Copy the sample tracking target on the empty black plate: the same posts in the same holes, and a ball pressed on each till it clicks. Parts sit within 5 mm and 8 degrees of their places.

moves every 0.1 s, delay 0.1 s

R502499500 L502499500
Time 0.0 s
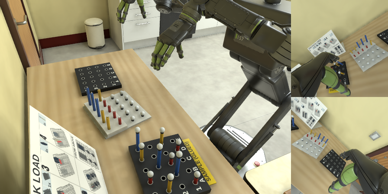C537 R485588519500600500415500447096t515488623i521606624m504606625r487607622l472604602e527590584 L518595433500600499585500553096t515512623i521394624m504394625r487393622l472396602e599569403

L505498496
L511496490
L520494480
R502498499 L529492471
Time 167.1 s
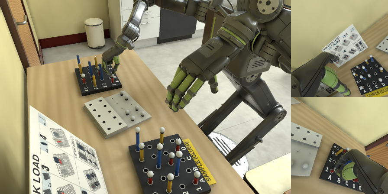C537 R457647498499600499402499479000t516540623i523554625m506555624r490540560l479539555e502579576 L526578361500600500593500537096t515512623i521394624m504394625r487393622l472396602e608576359

R502490501t500492501i501509501m500507501r500500502l500500503
R503483498t500487501i501513501m500511501r499501505l500500504
R506481493l500499503e499488495
R512489483m500506500l500500502
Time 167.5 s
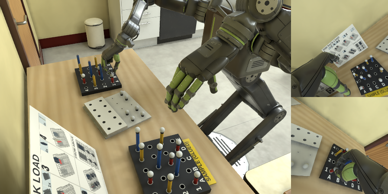C537 R457644498500600500402500479012t515534624i524561626m506561625r490541562l479539557e502577576 L526578362500600500593500537096t515512623i521394624m504394625r487393622l472396602e608576359

R517499473r500500502l500500502
R521508465
R523512460
R525513459r500499501
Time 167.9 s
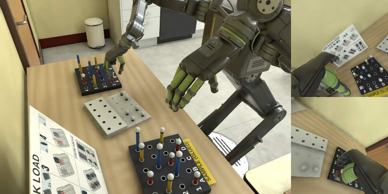C537 R465644485500600500402500479025t515527624i524567626m506567625r490541566l478539560e497576563 L526578361500600500593500537096t515512623i521394624m504394625r487393622l472396602e608576359

R525513461
R522514467
R516515475
R510513485500500500500
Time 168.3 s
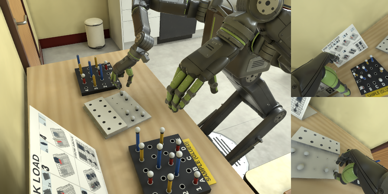C537 R474650469500600500402500479025t515527624i524567626m506567625r490540567l478539560e493580547 L526578361500600500593500537096t515512623i521394624m504394625r487393622l472396602e608576359

R505511495
R502507500
R500504501
R500501501
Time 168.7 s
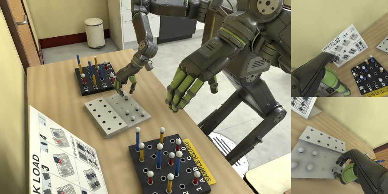C537 R476654466500600500402500479025t515527624i524567626m506567625r490540567l478539560e493582545 L526578361500600500593500537096t515512623i521394624m504394625r487393622l472396602e608576359

hold
hold
R501505502
R501511503e500504496
